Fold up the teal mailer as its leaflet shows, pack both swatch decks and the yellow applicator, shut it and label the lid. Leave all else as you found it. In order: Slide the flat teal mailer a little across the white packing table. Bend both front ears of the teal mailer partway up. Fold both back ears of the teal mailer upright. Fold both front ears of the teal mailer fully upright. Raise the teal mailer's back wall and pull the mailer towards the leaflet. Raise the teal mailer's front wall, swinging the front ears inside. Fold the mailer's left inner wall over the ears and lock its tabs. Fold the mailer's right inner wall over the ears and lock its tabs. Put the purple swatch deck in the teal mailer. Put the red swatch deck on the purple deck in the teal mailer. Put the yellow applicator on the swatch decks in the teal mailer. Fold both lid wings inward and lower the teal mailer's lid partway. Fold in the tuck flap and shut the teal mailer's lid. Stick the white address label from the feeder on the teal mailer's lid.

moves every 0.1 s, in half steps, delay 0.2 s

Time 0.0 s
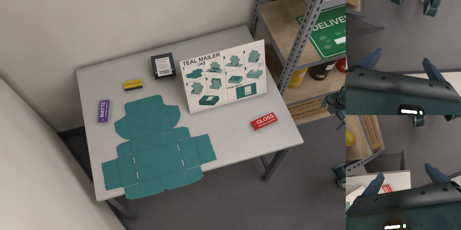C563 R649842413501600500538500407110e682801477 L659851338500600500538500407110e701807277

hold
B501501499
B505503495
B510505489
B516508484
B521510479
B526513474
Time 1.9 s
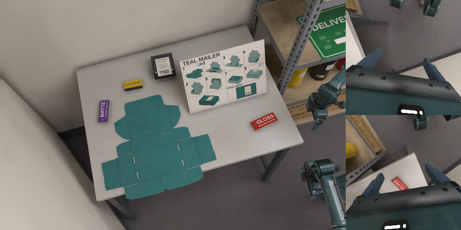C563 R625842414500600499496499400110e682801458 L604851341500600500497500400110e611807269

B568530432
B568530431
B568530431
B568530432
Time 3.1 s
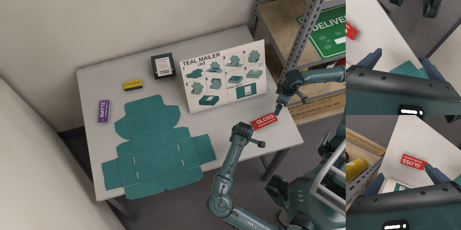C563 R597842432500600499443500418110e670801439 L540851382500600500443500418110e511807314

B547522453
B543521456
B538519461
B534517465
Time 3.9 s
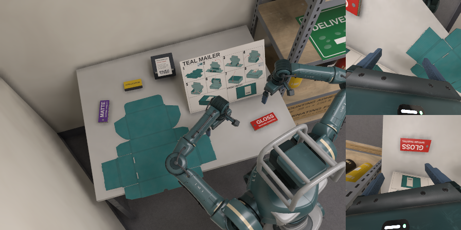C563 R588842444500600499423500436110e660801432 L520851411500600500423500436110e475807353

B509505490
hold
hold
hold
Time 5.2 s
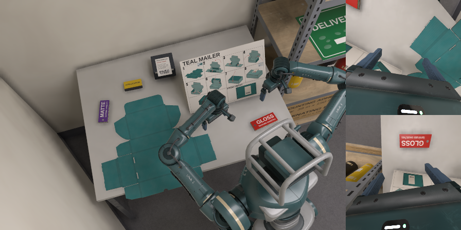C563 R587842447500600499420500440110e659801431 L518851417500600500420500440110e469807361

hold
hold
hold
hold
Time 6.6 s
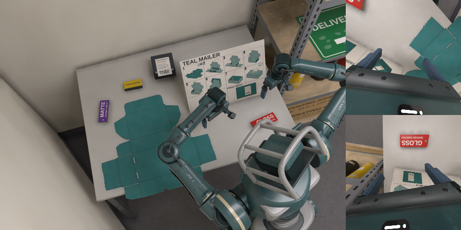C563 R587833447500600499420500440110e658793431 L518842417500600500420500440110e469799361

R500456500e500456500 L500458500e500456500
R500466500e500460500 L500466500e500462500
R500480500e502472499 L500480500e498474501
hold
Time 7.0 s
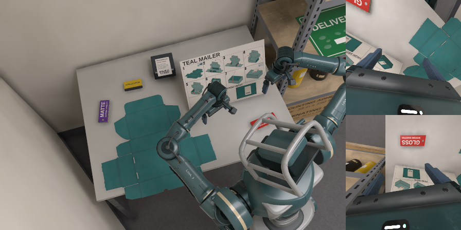C563 R587823447500600499420500440110e658783431 L518833417500600500420500440110e469789361

hold
hold
hold
R493502495500500500460 L493502495500500500460
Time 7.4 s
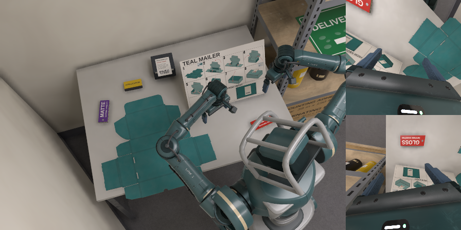C563 R587823447500600499420499440110e659782431 L518832417500600500420500440110e469788362

R460518476500504500460 L462516479500504500460
R424534454501508502460 L426530460503510500460
R402542441503510500500e423448529 L407538450503512500460
R401544439501510502460e409446528 L407538450501512502461
R405544441500510503460e399454526 L410538450501512502500
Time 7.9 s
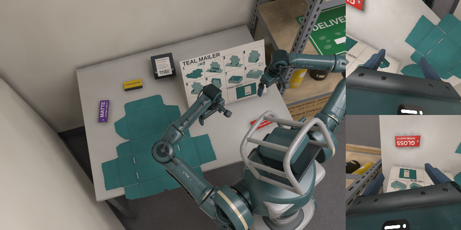C563 R579826442500600500418500442109e653778434 L510835413500600500418500442088e463791355

R404544439501510504460e388462522 L408538451501512502500
R401544439503510503500e383470518 L408538451501512502500
R402544441503510503500e374478510 L408536451501512502500
R402544441500512503500e372486502 L408536451503512500500
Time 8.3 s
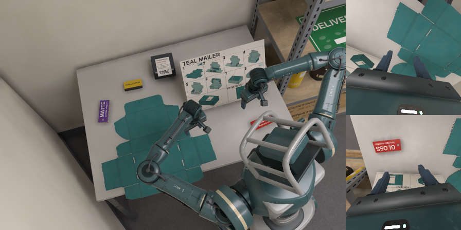C563 R556837428500600502414501450068e624766440 L487845401499600502413500451049e448798334

R404542439500512503500e373494493 L410538450503512500500
R404542439503510503500e374502485 L410538450501512502500
R405542441503510503500e377510476 L410536450501512502500
R403542442500510503500e381518468 L408536451501512502500
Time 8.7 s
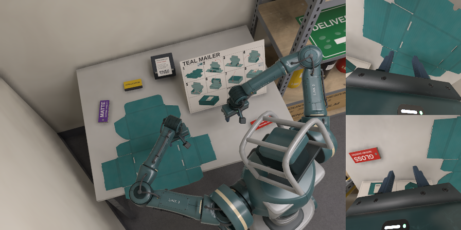C563 R538845417500600503410501456050e603764440 L470852391499600504409501458049e443801319

R402542441500510503500 L408538451501510502500
R402542441503510503500 L408538451501510502500
R404542439503512503500 L409540453501512502500
R405542441503512503500 L418554463503512503500
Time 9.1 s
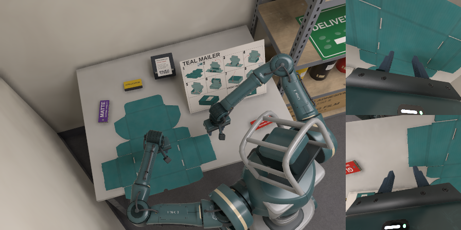C563 R518854404499600504407501463050e577767433 L450860380499600505406501466049e442804303

R408546444501510502500e411546436 L434564476501508502500
R415560450501508502500e422554437 L463544489
R430568459503508503500e438574453 L487516497501502502500
R458546477e468560480
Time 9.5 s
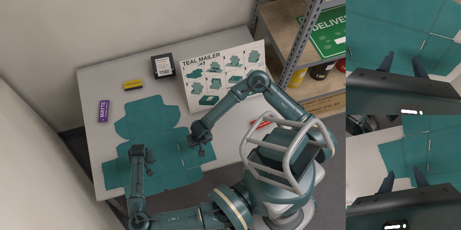C563 R495866390499600506404501471050e552780418 L432873371499600506404500474049e443808294

hold
hold
hold
hold
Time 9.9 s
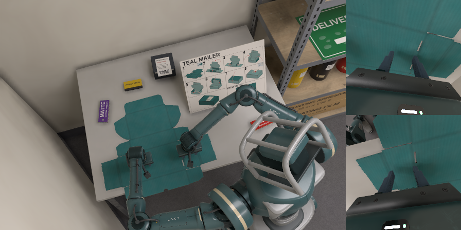C563 R488874386498600507403500474050e548787415 L431874371498600507403500475049e443808294

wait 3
R498502501
hold
R500500500
hold
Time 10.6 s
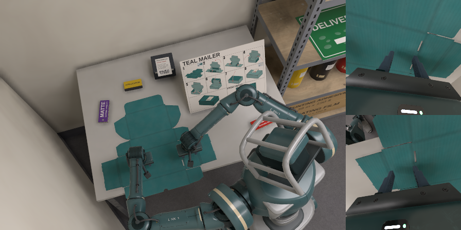C563 R488873387498600507403500474050e548787415 L431874371498600507403500474049e443808294

R502510499 L500510500
R502528499499502498500e499536508 L500530500
R502540499e499544508 L500542500499500498500
R501538502e498532504 L500540500e499506508
R500524500 L500524500
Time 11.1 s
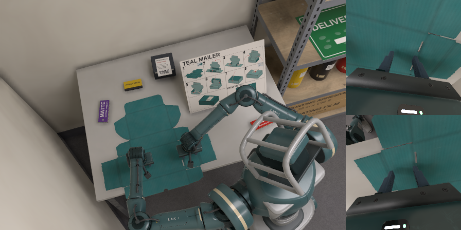C563 R488876386498600507403500474050e548790416 L431876371498600507403500474049e443809295

L500516500
hold
hold
R505512506498498501500 L505512503500498497500
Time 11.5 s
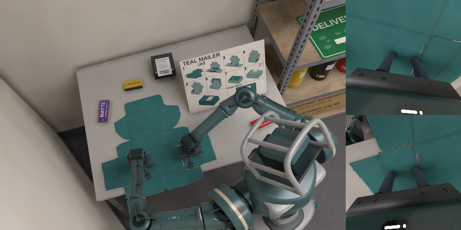C563 R488880386499600507403501475050e547794416 L431880371498600507403500475049e443809296

R511508517498496501500 L515508509502496499500
R522508533500492500500 L530508517502492499500
R531508547502490499500 L539508522500490497500
R534508555503488500500 L543508527499488498500
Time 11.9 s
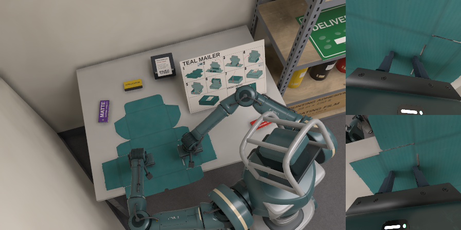C563 R489880388498600506404500473050e548794417 L433880372498600507404500472049e443810296

R536508556501488502500 L544508529499488498500
R533508550501488502500 L542508525500490497500
R527510542500490500500 L535506521500492497500
R520510530502494499500 L524506514502494499500
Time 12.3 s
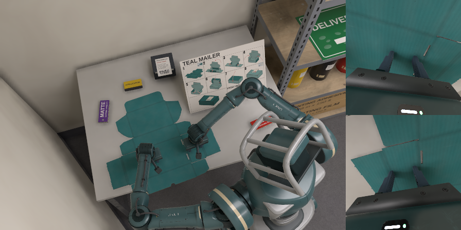C563 R496880398498600506406500465050e555792425 L441880378497600506407500464050e443811301

R512510521502496499500 L516506510
hold
hold
R502508506
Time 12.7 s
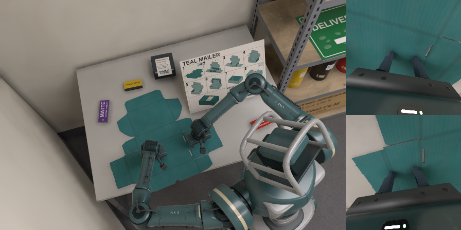C563 R500880403498600506408500461050e559791429 L445880380497600507408500461050e443811304

hold
R502506506 L501504502499500498500
R502492506 L500490500
R505474503 L497472497
R519442485498500501500 L489442480
R539424468497500500500 L477428459500500500500e499466452
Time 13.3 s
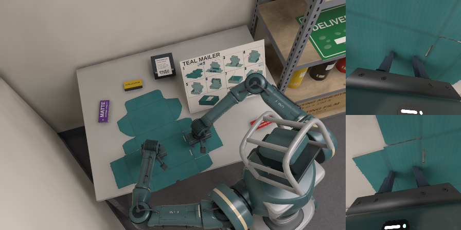C563 R500879404498600506408501461050e561790430 L446879381497600506408500461049e442811303

R563448448496502495500e525448505 L456450437497500500500e503472441
R582484433495502494500e518466503 L437480423494502499500e508484434
R584522432495502494500e507490502 L427498417494502499500
R571540442493502495500e497508500 L428500419494500499500
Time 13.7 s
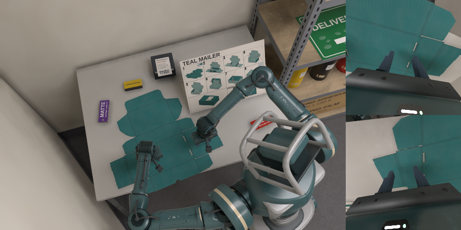C563 R510867395500600504407501462050e566780432 L439867370497600505408500461049e443805291

R543532465 L427500417494500499500
R514512489 L428506419496502501500
L436526425496502501500
L446542438496500501500
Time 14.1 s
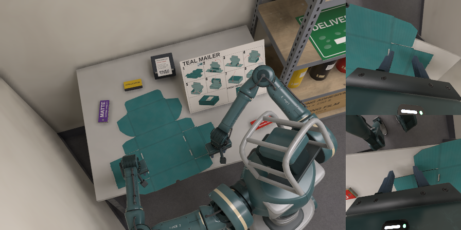C563 R522872385502600501407502463050e565781431 L425867355498600502408499462049e445804282

L470532463
R500500500 L488512489
hold
hold
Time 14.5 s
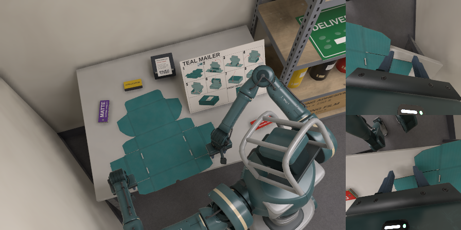C563 R523873385502600501407502463050e565781432 L414873342498600499407498463049e447805276

L500500500
hold
hold
R499502498
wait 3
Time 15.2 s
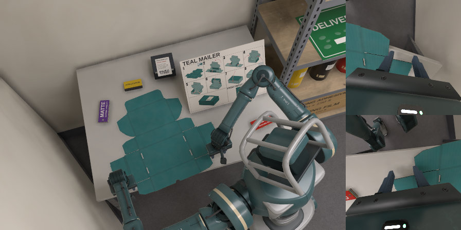C563 R523873385502600501407502463050e565781431 L414873341498600499407498463049e447805276

R504524507 L503526503500502500500
R504546515502500499500 L505548506
R503546510 L504548505
R503528503 L501528502
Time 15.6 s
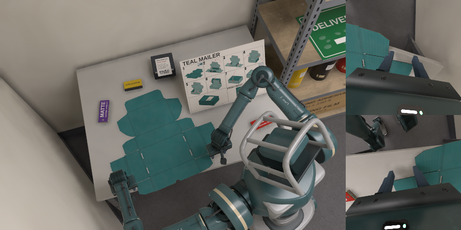C563 R523876386502600501407503463050e565782432 L414877342498600499407498463049e447806276

R502512499 L502512499
hold
L502512499
hold
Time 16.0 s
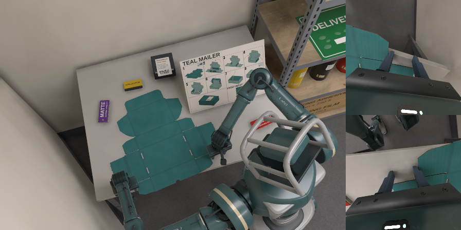C563 R523881387502600501407502463050e564785432 L414881342498600500407498463049e447807277

R500506500 L503510500
R492504496 L510506502
R484502493 L518502506
R484494493 L518494506
R489484496 L510484502
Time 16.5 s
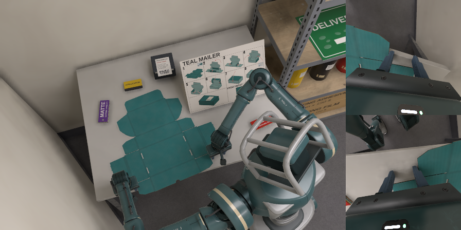C563 R522880386502600501407503463050e564786432 L415881343498600499407498463049e447807277

R486472496 L509472505
R485466494 L514466507
R482464494 L519466508
R478464492 L520468509
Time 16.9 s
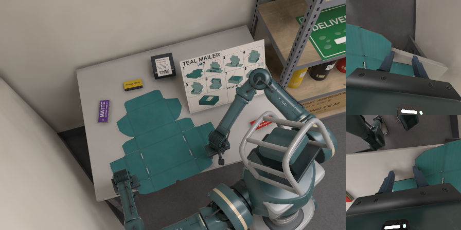C563 R521877386504600502407505463049e563785431 L416877343497600499407496463048e447806276

R475466492 L524472511500502497500
R471470490 L527474511
R470476488 L531478513
R468482490 L530486512
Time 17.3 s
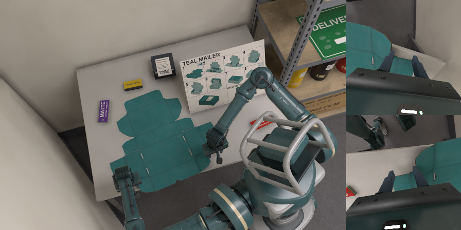C563 R518870385504600502407504463049e563781430 L419870344496600499407496463048e447805276

R477492491 L522496508
L511504504
hold
hold
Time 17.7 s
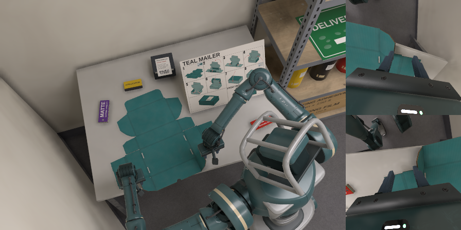C563 R513866383503600501407503463050e561780428 L424867346497600499407497464049e447805275

hold
hold
R481502495 L518502506
R461504488498502501500 L535506515e497494503
R452510482 L546512519
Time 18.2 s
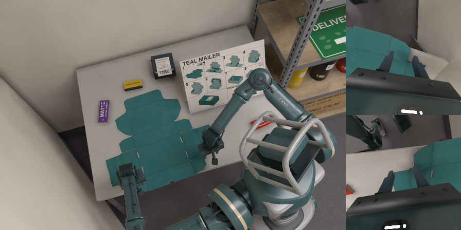C563 R513866383503600501407503463050e561780428 L424867346498600499407497464049e447805275

R454516481 L546514519
R454520481 L548518518
R456522481e468518467 L545522517502498499500
R462528485 L538530515
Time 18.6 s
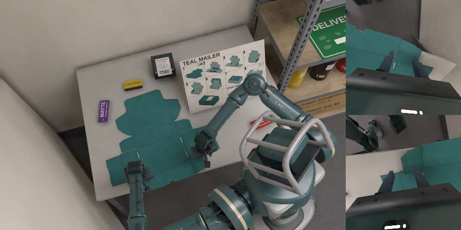C563 R504868380503600501407503464050e555784423 L433869350497600499407497464049e447804277

R470534488 L530534512
R480540491 L523540509
R488540495 L512540505
R495526497 L506526501
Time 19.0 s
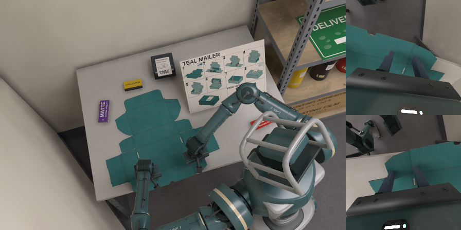C563 R496874376503600501407503464051e549789417 L441875353498600499407498463049e446806280

R499504498 L500504500
R501464502 L499464498
R504426505 L494426499
R508406509 L488406502
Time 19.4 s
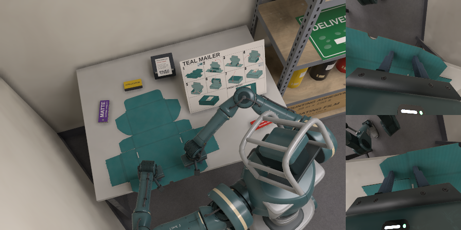C563 R494879376503600501407503464050e547792415 L443879354498600499407498463049e446807281

R509410521502500499500 L479408506
R508434551503500500500 L460434527501500502500
R505464579507500502500 L443464554505500503500e486488545
R503488596508500504500 L433488570508502504500e484490557
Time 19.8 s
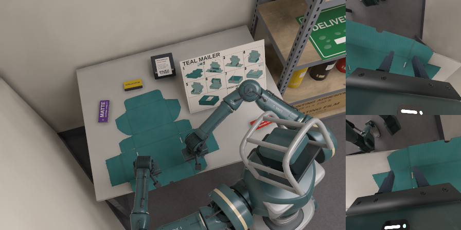C563 R496860379502600502407502464050e553781420 L439860355497600500407498463049e445804281

R501500602510500502500 L429498574508502504500
R504508603510500502500 L429508571508500504500
R506514599510500502500 L428514570509500505500
R512526596508500504500 L424528562509500505500
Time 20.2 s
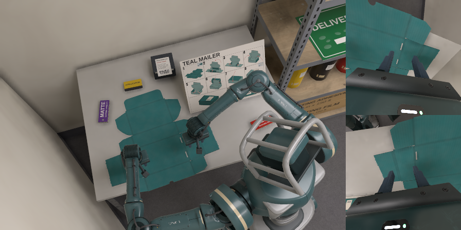C563 R496857397500600507407502464050e559780426 L427857367496600505407498463049e443802291

R516538593508500504500e531510529 L422540556511500504500
R520544587510500502500 L424546552509500505500
R520544587511500504500 L424546552509500505500
R521546589509500505500 L424548552509500505500
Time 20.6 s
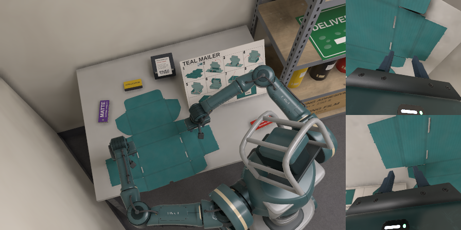C563 R500864420497599513407502464050e567783434 L409864382493599512407498463049e442806309

R519544583508498504500 L430546547509500505500
R512528552 L454530530
R506508516503500500500
hold
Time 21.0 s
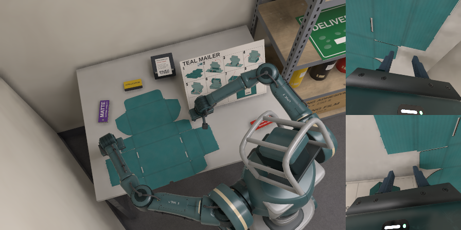C563 R503872436495598519407502464050e572787438 L395872392491598518407498463049e445811322

hold
hold
hold
R488512489500504500500 L488516510500504500500
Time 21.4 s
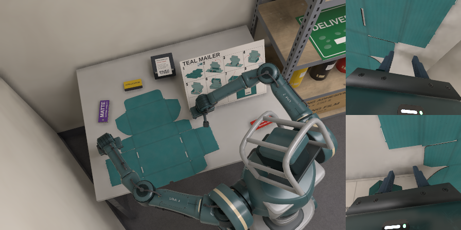C563 R504873438495598520407503464050e573787439 L393873393490598518407498463049e445811325

R479526478500508500500 L478530521500508500500
R477534478500510500500 L476536525500510500500
R486528486 L486528514500508503500
R495520494500502500500 L497520505
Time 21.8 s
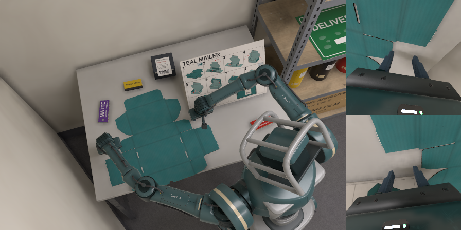C563 R501877436496598520406503467050e568791436 L390878395491598519406498467049e450814336

L496510498
hold
hold
R491504495 L508504504
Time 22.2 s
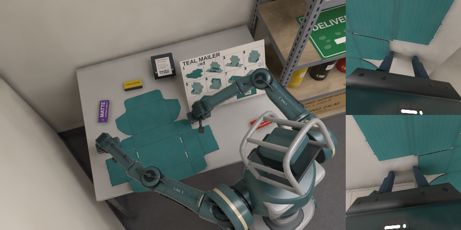C563 R500880434496598521405503469050e567792436 L389880397491598519405497470050e452815340

R482500494 L518502506
R484494493 L515496506
R489484496 L511486504500500497500
R489472496 L514474507
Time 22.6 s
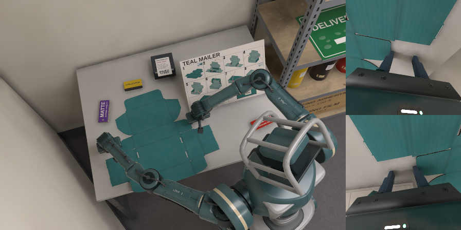C563 R499880434497598521405503469049e566793435 L391880397490598519405496469048e450815336

R486464496 L516468507
R481464492 L519466510
R478464492 L522468511e492480484
R475468492 L526470513e492478484
